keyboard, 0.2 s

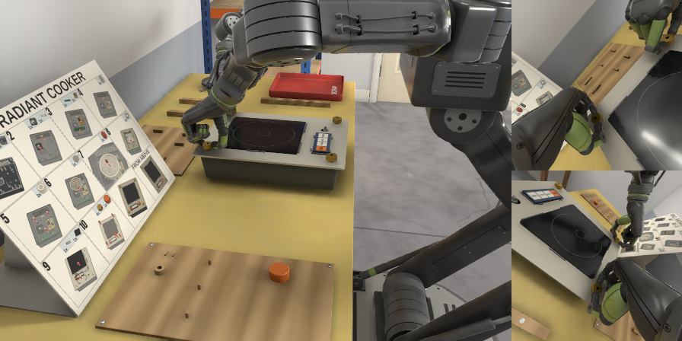R -66 439 1124, 0 100 1, -13 1 -99, 8, tips 18 31 106, 18 63 108, 6 45 63, -10 42 57, -22 41 51. L -107 438 916, 1 100 -1, 89 -1 -46, 7, tips 17 -31 106, 18 -63 107, 7 -44 63, -10 -41 57, -22 -40 52. Base. Camera 506, 0 47 88, 100 0 0

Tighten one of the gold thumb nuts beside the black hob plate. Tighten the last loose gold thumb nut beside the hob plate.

R> w1 e14 x8 ring 0 2 -1 little -1 2 -2 L> w1 e15 x7
